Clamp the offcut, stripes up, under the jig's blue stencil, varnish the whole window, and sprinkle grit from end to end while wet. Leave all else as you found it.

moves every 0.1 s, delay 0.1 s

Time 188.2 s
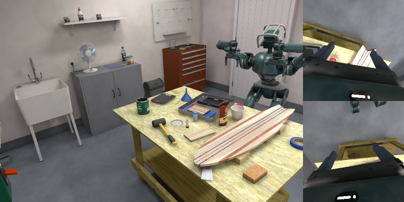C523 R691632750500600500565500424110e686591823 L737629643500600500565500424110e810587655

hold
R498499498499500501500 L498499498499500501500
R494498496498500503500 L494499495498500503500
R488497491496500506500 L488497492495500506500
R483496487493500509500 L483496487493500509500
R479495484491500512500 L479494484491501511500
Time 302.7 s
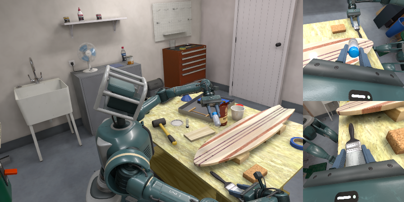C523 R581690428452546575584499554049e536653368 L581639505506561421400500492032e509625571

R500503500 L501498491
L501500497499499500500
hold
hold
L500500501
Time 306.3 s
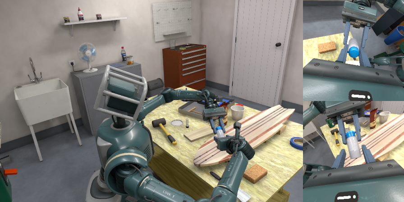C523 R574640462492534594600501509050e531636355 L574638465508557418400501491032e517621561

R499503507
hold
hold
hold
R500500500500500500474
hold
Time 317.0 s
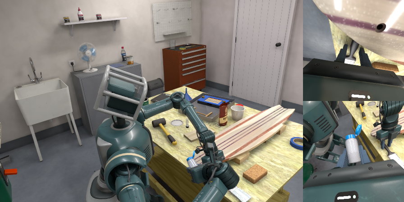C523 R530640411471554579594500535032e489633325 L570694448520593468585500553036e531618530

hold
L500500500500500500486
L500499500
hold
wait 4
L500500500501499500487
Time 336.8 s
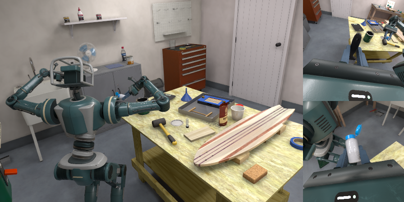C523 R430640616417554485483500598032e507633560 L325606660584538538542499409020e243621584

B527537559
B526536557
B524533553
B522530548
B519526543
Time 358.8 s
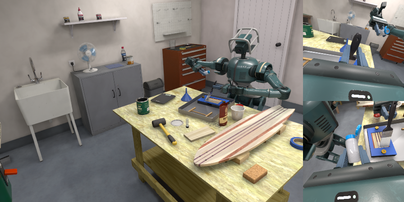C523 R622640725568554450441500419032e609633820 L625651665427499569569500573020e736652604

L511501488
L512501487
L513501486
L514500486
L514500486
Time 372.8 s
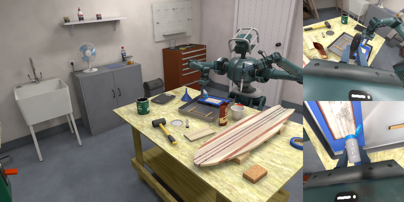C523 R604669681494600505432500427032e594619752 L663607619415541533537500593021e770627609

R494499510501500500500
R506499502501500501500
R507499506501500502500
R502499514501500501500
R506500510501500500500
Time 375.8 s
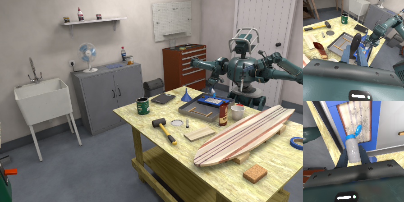C523 R622668682485598514431500427032e598615742 L663607619415541533537500593021e770627609

R514499485501500501500
hold
R503500498500500501500
R507500494500500501500
R514500486
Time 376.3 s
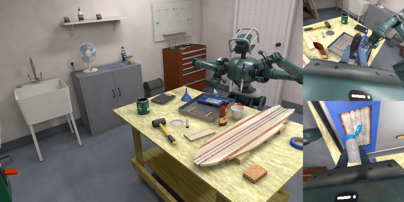C523 R626668678484597515431500427032e601613737 L663607619415541533537500593021e770627609

R509500490499500499500
R498500500496500496500
R490501508492500492500
R486502512489500489500
R483501513487500487500
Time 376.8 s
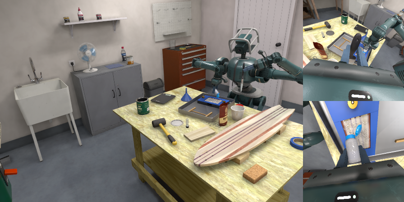C523 R627668676489599510431500427032e600615738 L663607619415541533537500593021e770627609

R481502515487500486500
R481501515488500488500
R479500515489500489500
R473500518489500489500
R468499523489500488500
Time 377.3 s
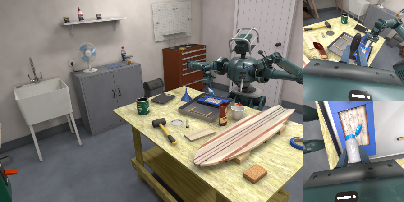C523 R617668684513598487431500427032e591624763 L663607619415541533537500593021e771627609

R470494528488500488500
R478488531487499487500
R495481532488498487500
R510476532489497487500
R519474531489496488500
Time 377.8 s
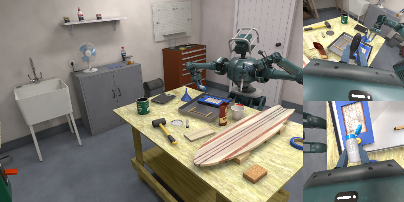C523 R604663699537586466433500426032e593633790 L663607619415541533537500593021e770627609

R522473530489496488500
R524472530490497487500
R524472529490497487500
R522475527491496489500
R519477524492496490500
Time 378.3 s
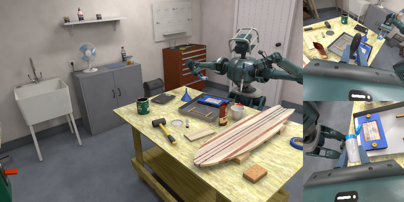C523 R616647718560565453438500422032e604634814 L663607619415541533537500593021e770627609

R515482518493497492500
R510489511496498495500
R504495505498499497500
hold
R500500500
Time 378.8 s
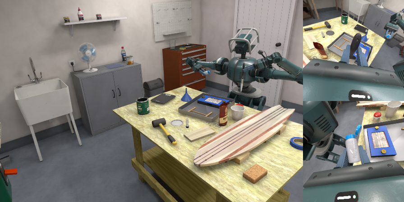C523 R622640725568554450441500419032e609634819 L663607619415541533537500593021e770627609

hold
hold
hold
hold
hold
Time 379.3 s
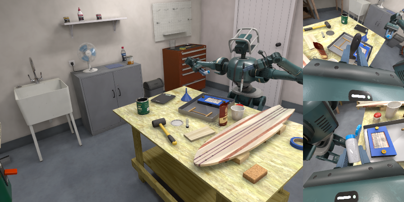C523 R622640725568554450441500419032e609634819 L663607619415541533537500593021e770627609

B500498500
B500496500
B499495500
B499494500
B499491500
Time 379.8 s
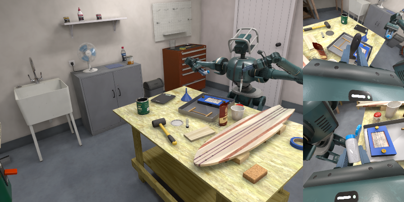C523 R621640726568554450441500419032e608634821 L662607620415541533537500593021e770627610

B499489499
B498488499
B498487499
B498485500
B498483500
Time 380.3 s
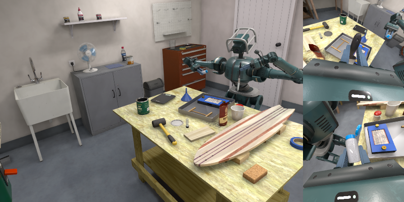C523 R618640732568554450441500419032e605634826 L659607625415541534537500593021e766627615

B498481499
B497479499
B497478499
B497477499
B497476499
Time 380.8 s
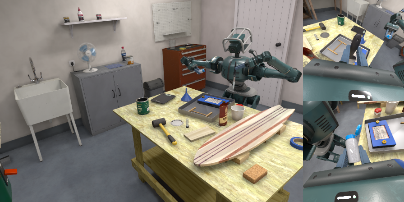C523 R612640741568554450441500419032e600634836 L653607635415541534537500593021e760627624

B497474499
B497473499
B496472499
B496470499
B496469499
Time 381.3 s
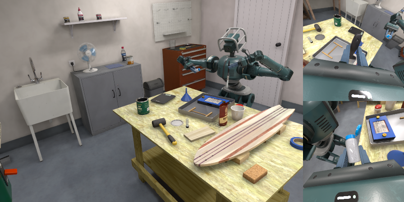C523 R605640754568554450440500420032e593634848 L645607648415541534537500593021e752627637

B496468499
B496467499
B496466499
B495465499
B495464499
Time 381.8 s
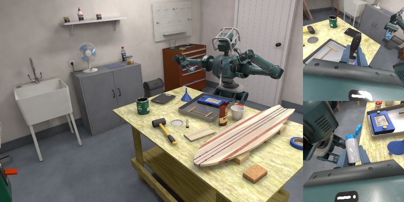C523 R596640770567554449440500420032e584634865 L635607663416541534538500593021e743627652

B495463499
B495463498
B495463498
B495462499
B495461499
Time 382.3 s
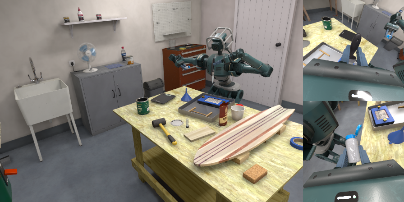C523 R585640789567554449440500420032e574634883 L625607682416541535538500592021e732627670

B495461499
B495460498
B495460498
B495460499
B495459499
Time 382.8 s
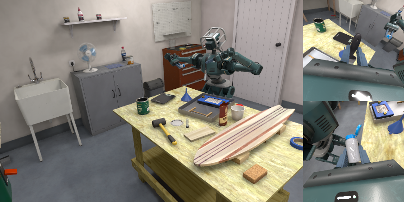C523 R573640810567554449439500421032e561634907 L612607703416541535539500592021e718627692

B495460499
B495460498
B495460498
B495460499
B495461499
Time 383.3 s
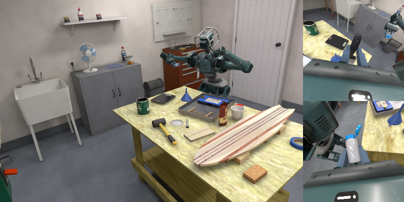C523 R563640828567554448439500421032e552634923 L601607721416541536539500592021e708627708

B495462499
B495462498
B495461498
B495462499
B495463499
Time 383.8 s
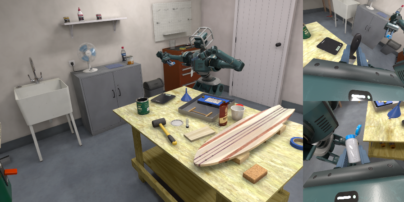C523 R552640848566554448438500421032e542634942 L590607740416541536540500592021e697627726

B495464499
B495465499
B496466499
B496466498
B496467498
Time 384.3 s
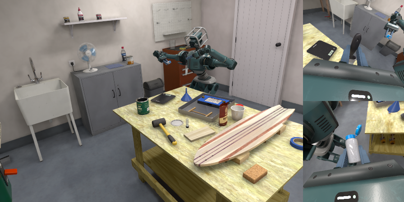C523 R542640866566554448438500421032e533634960 L579607758417541537540500592021e686627744

B496468499
B496470499
B496471499
B496472499
B497473499
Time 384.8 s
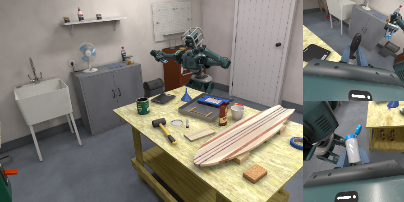C523 R534640882566554447438500422032e525634976 L570607774417541537541500591021e677627759

B497475499
B497476499
B497478500
B497479500
B497480499
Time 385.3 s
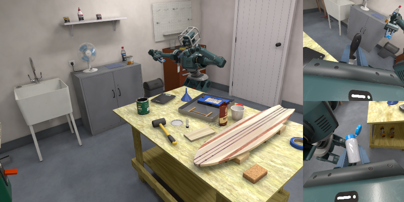C523 R527640894566554447437500422032e518634989 L563607786417541537541500591021e670627771

B498482499
B498484499
B498485500
B498487500
B499489499
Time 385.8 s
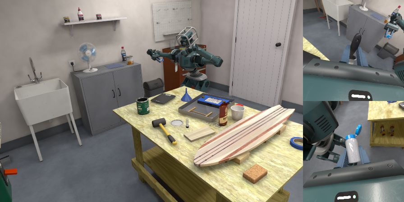C523 R522640903566554447437500422032e514634998 L558607795417541538541500591021e665627780

B499490499
B499492500
B499494500
B499495500
hold
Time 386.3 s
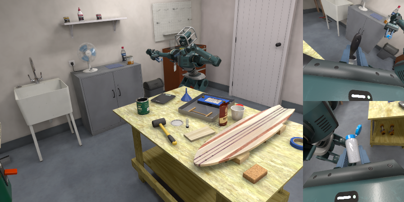C523 R520640908565554447437500422032e512634999 L556607800417541538541500591021e663627784

hold
hold
hold
B502499500
B504498501
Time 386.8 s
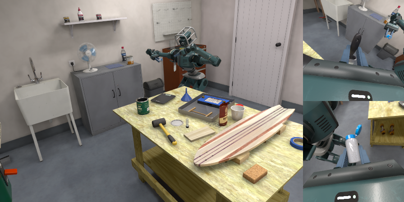C523 R520640908565554447437500422032e511634999 L556607800417541538541500591021e662627785

B508496503
B511495504
B515493504
B518492505
B521491506
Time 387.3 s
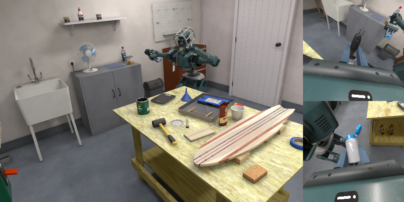C523 R515640906566554448438500422032e505634999 L551607798417541537540500592021e658627784

B524490507
B527489508
B530487509
B533486510
B536485511
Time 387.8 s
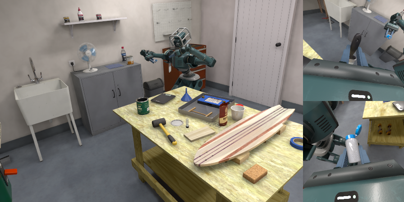C523 R500640900567554450440500420032e488634994 L540607793416541534538500593021e647627782

B539483512
B541482512
B544481513
B545481513
B548480514
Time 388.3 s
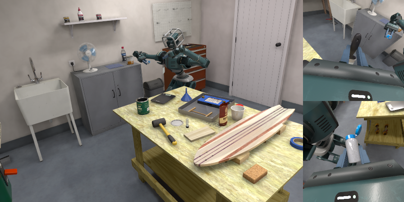C523 R477640890570554453444500417032e461634983 L522607785414541530533500594021e630627778

B551478515
B554477516
B556477517
B557476517
B558475517
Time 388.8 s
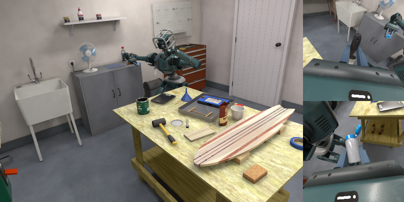C523 R445640872573554457450500414032e419634963 L497607771412541525527500596021e602627771

B560475518
B562474519
B564473519
B564473518
B566473519
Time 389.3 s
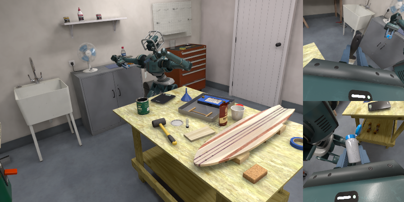C523 R412640852576554463456500410032e379634940 L471607754411541518520500598021e576627762

B566473520
B567472520
B568471520
B568471520
B569471520
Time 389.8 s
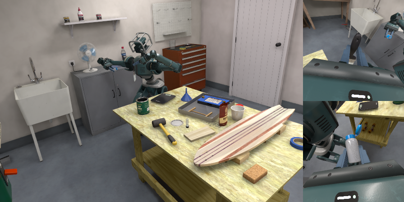C523 R381640829578554468462500407032e346634918 L447607736410541512513500599021e553627752

B570471521
B570471521
B570471521
B568472520
B567472520
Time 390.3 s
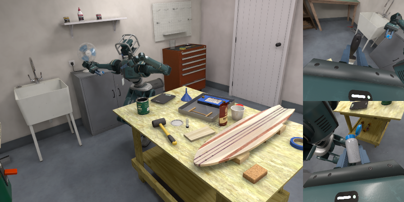C523 R348640801580554474470500405032e305634886 L420607713409541505505500600021e525627738

B566472520
B567472520
B566473519
B565473519
B563473519
